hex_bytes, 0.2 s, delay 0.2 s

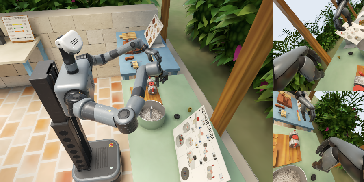R 144 723 870, 5 100 3, 59 -5 81, 28, tips 17 24 124, 26 69 124, 6 69 125, -13 40 66. L 146 749 1154, 42 87 -27, -72 50 48, 29, tips 17 -24 124, 26 -69 124, 6 -69 124, -13 -40 67. Base. Camera 1011, -1 67 74, 100 2 0

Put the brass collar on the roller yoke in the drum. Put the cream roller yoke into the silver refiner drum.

7FF7F38FE800800800B4B8008008008008008008008008008008008007FE8798D4800800800B40800800800800800800800800800800800800800800800
